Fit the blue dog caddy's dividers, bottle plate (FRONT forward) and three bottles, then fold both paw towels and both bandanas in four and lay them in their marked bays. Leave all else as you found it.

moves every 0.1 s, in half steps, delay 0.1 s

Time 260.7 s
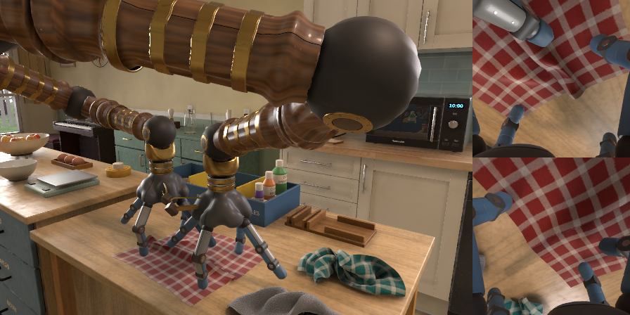C513 R492602429500600500547500588139t500420679i645500659m500579679r357500660e529498338 L453602463500600500453500412139t500580679i646500657m500421679r354500657e373518529

R496508499 L496506499
R496506499 L496506499
hold
hold
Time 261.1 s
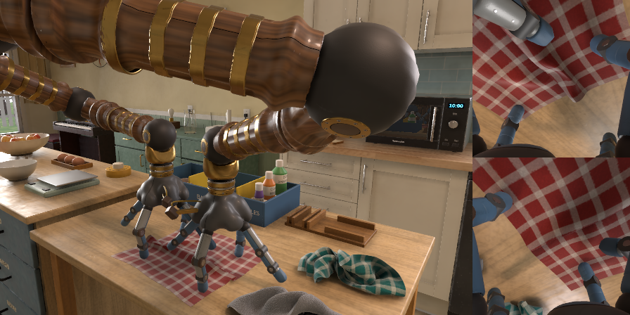C513 R492604429500600501547500588139t500420679i645500659m500579679r357500660e528499338 L452604463500600501453500412139t500580679i646500657m500421679r354500657e373519528

hold
Rt500497500m501503500 L498500499t500503500m500497501
Rt500490500m501510500 Lt500510500m500490501
Rt500482499m501518500 Lt500517499m500483500
Rt500478498m500525499 Lt500516500m500476499
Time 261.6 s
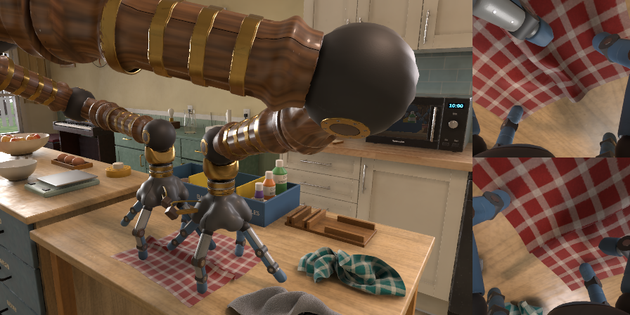C513 R492604429500600501547500588157t500411679i645500659m500588679r357500660e528499338 L452604463500600501453501412157t500589679i646500657m500412680r354500657e373519528

Rt500476497m500528497 Lt500515500m500473497
Rt500484499m500522497 Lt500513500m500477496
Rt500495501m500505500 Lt500510499m500494499
Rt500502502m500495502 Lt500508499m500504502
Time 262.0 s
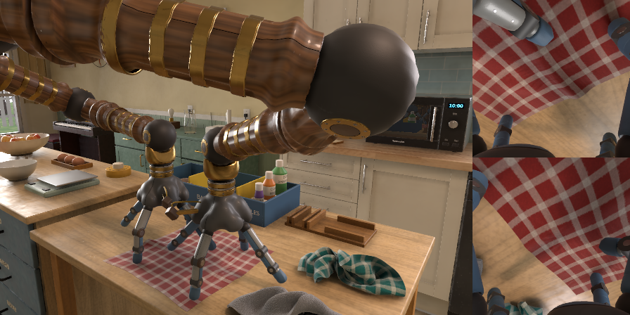C513 R492604429500600500547500588195t500388677i645500659m500616677r357500660e528500338 L453604463500600500453500412195t500607679i646500657m500385676r354500657e373519528

Rt500504501m500492502 Lt500503499m500507502
Lt500499500
Lt500497501
hold
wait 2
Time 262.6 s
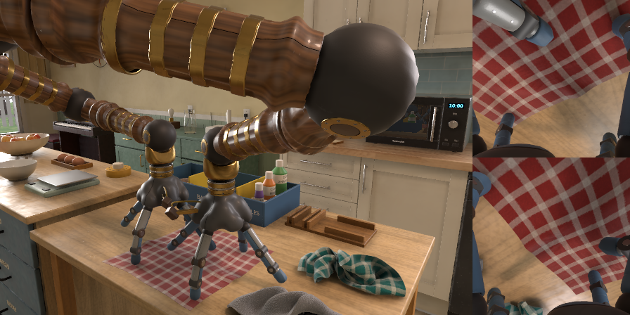C513 R492604429500600500547500588195t500392678i645500659m500608679r357500660e528499338 L453604463500600500453500412195t500608679i646500657m500392679r354500657e373519528

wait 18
R498498501
R498494501 L498494499
R498490501 L496490499
R499486502 L494488498e501490504
R499486504 L494486500
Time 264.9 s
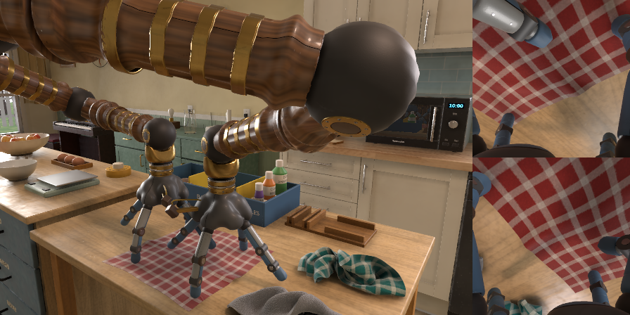C513 R492603430500600500547500588195t500392678i645500659m500608679r357500660e528499338 L452603463500600500453500412195t500608679i646500657m500392679r354500657e373519529

R499486504 L496486501
R497490503 L498490501
R498492501 L498492501
hold
